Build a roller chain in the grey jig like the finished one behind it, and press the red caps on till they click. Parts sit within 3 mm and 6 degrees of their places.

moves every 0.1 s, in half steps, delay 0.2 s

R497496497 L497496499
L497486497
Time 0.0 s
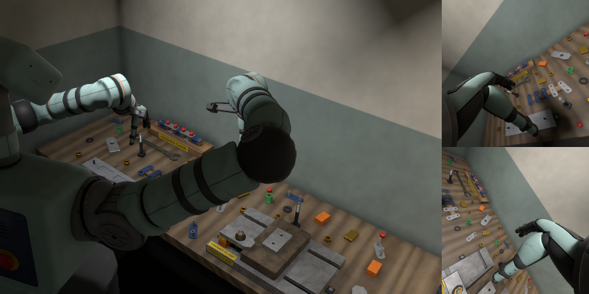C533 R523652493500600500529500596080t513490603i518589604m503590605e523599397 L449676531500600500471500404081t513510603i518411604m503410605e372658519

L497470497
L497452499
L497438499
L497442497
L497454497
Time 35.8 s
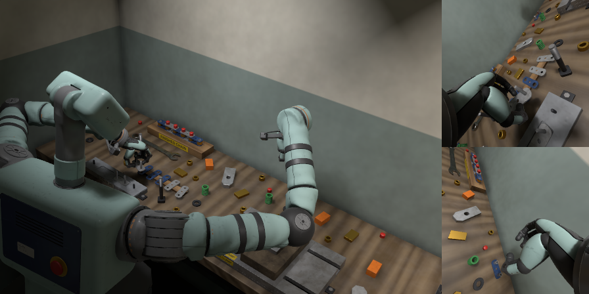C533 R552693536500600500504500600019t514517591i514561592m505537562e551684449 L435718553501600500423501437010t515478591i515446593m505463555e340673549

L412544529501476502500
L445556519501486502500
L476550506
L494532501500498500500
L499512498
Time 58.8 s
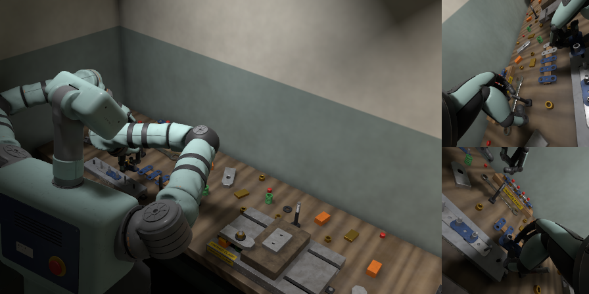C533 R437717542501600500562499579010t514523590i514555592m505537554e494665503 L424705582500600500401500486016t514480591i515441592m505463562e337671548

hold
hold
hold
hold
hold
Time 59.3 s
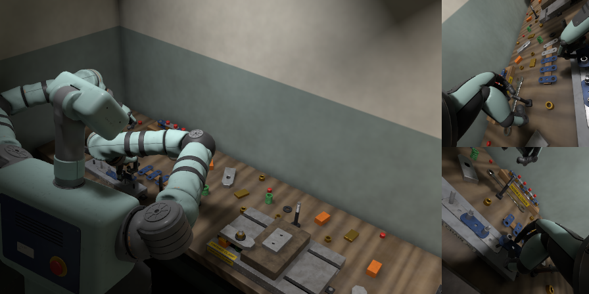C533 R435724542500600501561500579010t514523590i514555592m505537554e492668504 L424705582500600500401500486016t514480591i515441592m505463562e337671548

R503496497
R503496497
R503496497
hold
hold
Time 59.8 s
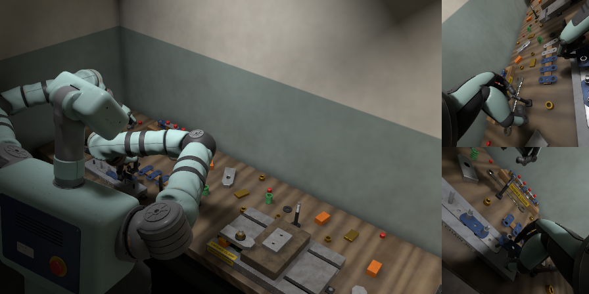C533 R436724542500600501561500579010t514523590i514555592m505537554e493668504 L424705582500600500401500486016t514480591i515441592m505463562e337671548

R501498497503502503500
R501498497507502506500
R502498495507502506500
R502498495507502506500
R502498495507502506500
R500500496507502506500
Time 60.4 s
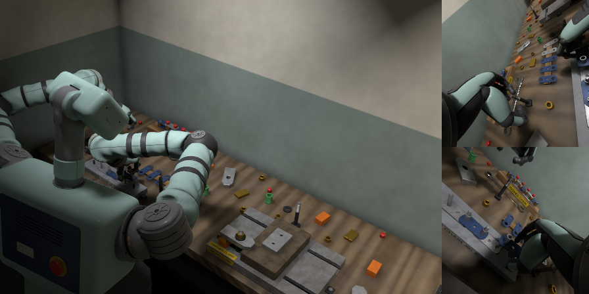C533 R436724542496600505562499578010t514523590i514555592m505537554e495668504 L424705582500600500401500486016t514480591i515441592m505463562e337671548

R501500497
R501500497
R500502496
R500502496
hold
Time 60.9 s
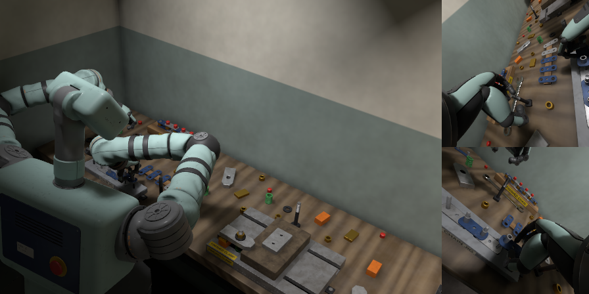C533 R436725542493599509563497577010t514523590i514555592m505537554e495669503 L424705582500600500401500486016t514480591i515441592m505463562e337671548

hold
hold
R501506497
R501514497
R501520497
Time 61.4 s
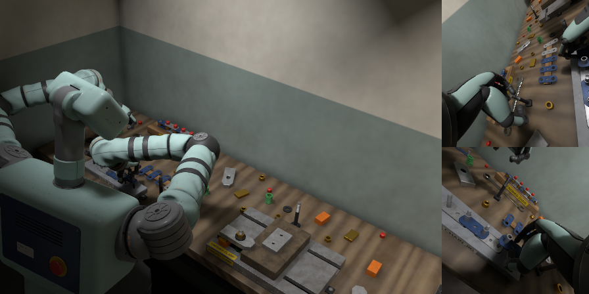C533 R436726541493599509563497577010t514523590i514555592m505537554e495670503 L424705582500600500401500486016t514480591i515441592m505463562e337671548

R501522497
R501516497
R501510497t499501499i501497499
Ri500499500
Rt500499500i500501500
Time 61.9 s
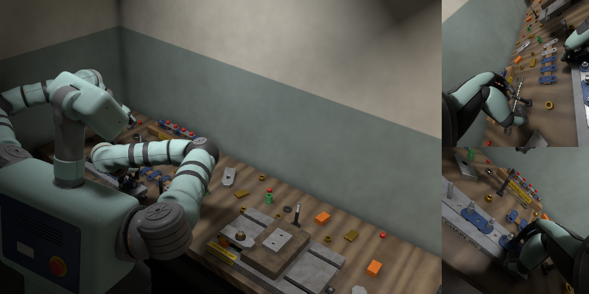C533 R436732542493599509563498577010t514523590i515555592m505537554e495674504 L424705582500600500401500486016t514480591i515441592m505463562e337671548

Rt500498500
Rt500497500i500502499
Ri499504500m500500503
Rm500500505
Rm500500505
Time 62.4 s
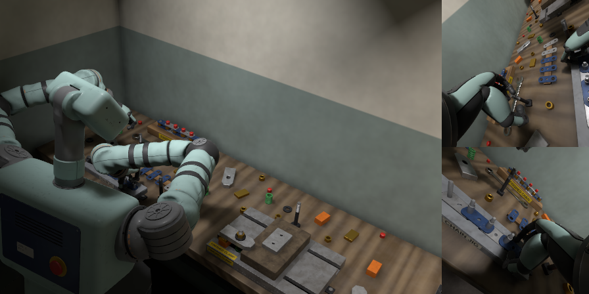C533 R436732542493599509563497577013t514521590i515557591m505537554e495674504 L424705582500600500401500486016t514480591i515441592m505463562e337671548

Rm500500505
hold
hold
R501470497m500500502 L491496524500492500500t499504500i499496500
R503436497m500500502 L480496553500484500500
R503404497e508442494 L472498579500472500500i499496500
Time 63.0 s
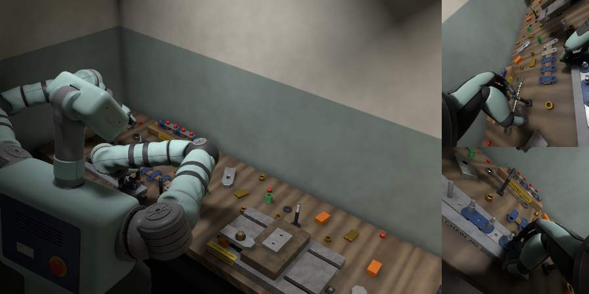C533 R436731542494599509563498577015t514520590i514560592m505537561e495672504 L424705583500600500401500485016t514481591i514441592m505463562e337671548

R507384497500502500500e510428489 L464498600503458501500
R525380493497504499500e522420481 L460498610503448501500
R549390487497504497500e538424472 L459500613503442501500
R584428482497506497500e569454464 L462498614503438501500
R615468477495506498500e597488456 L460496615503436501500
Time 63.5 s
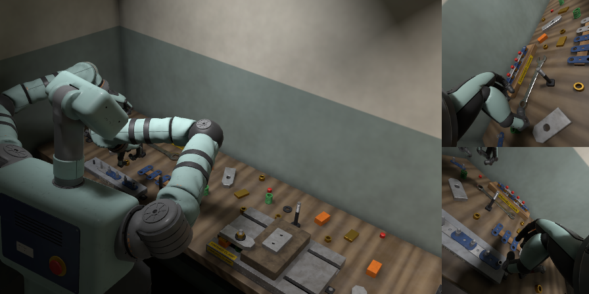C533 R440703541494599508565498576015t514520590i514560592m505536563e501651499 L415706610500600499413500451022t513484591i513437592m505463562e342671551

R627490475495506498500e604506448 L460500615503438501500
R631496474494508496500e601514441 L461502612503442501500
R628500473494508496500e596524435 L467526592503450501500
R625500472496508495500e590530428 L474548569503462503500
R627500471496506495500 L484548538503474503500
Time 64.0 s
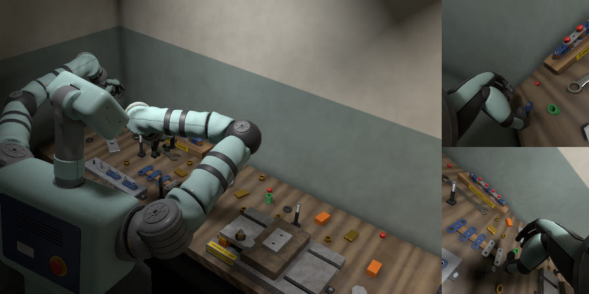C533 R472697534496600504569500572015t514520590i514560592m505536563e528651483 L404707642501600498453499412022t513484591i513437592m505463562e362672557

R628500473496506495500 L494540511503484503500
R620498474496506495500 L499518498
R607502475497504497500
R579506481498504496500e532534446
R550508488e517526470
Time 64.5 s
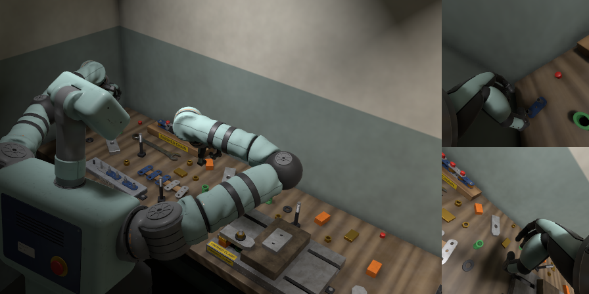C533 R503697528499600501572500569015t514520590i514560592m505536563e544657464 L401718649500600499469499405022t513484591i513437592m505463562e370675558

R524504496
L498498496
hold
hold
R498498496
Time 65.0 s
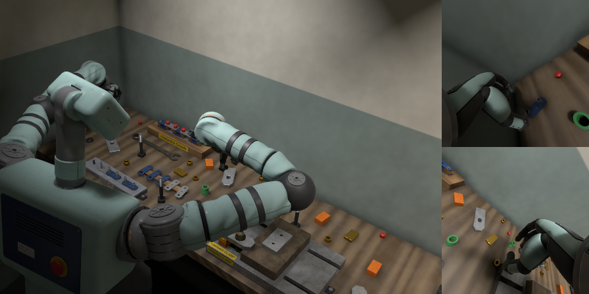C533 R516698525500600500573500568015t514520590i514560592m505536563e549661454 L401718650500600500469500405022t513484591i513437592m505463562e370675558

hold
hold
R497498497
hold
hold
hold
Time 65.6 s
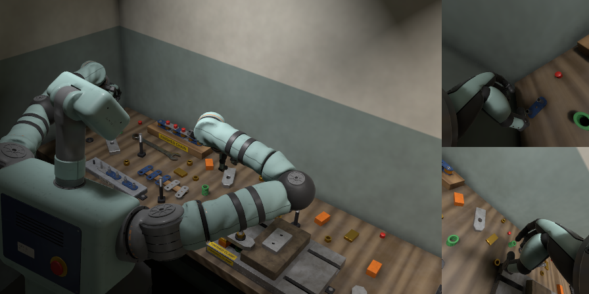C533 R515698525500600500574500568015t514520590i514560592m505536563e549661454 L401718650500600500469500405022t513484591i513437592m505463562e370675558

R499506498498500501500e499496503 L501506493e505516502
R500522500e499490503 L502526495e502548505
R501534502e502498504 L500540496e498572510
R500534500e502508504 L499538498e494576511
R498522496e502508504 L499520498e494568511
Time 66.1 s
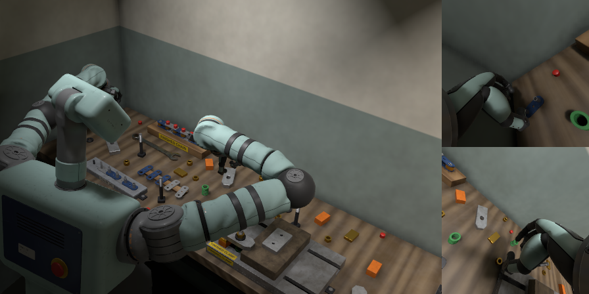C533 R515704525500600499574500568015t514520590i514560592m505536563e549660454 L402724649500600500469500405022t513484591i513437592m505463562e369685558

R499502494e499496498 L498496495e501544506
R499490494 L497484493e507514501
hold
hold
hold
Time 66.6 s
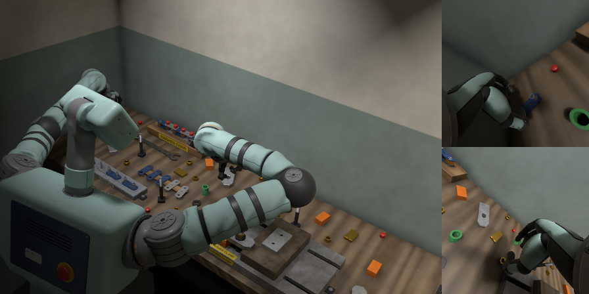C533 R515706525500600500574500568015t514520590i514560592m505536563e549659454 L401725649500600500469500405022t513484591i513437592m505463562e367695560

L503524503500494500500
L503546507500488500500t500498500i500502500
L502548504500490500500t500497499i500503499
L501538497t500498500i500502500
L500526496t500498499i500502499
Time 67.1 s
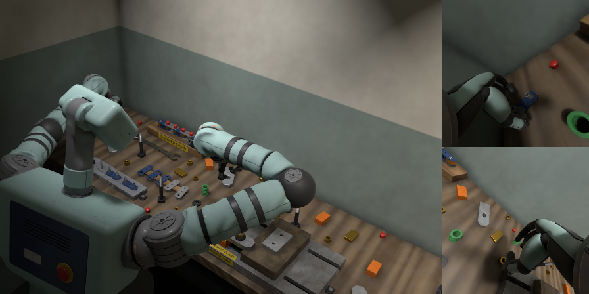C533 R515707525500600499574500568015t514520590i514560592m505536563e549660454 L402733651500600500474500403021t513484591i514437592m505463562e369696560

L498514495t501500500i500500501
hold
R499498498
Lt500498500i500502500
Lt500495500i500505500
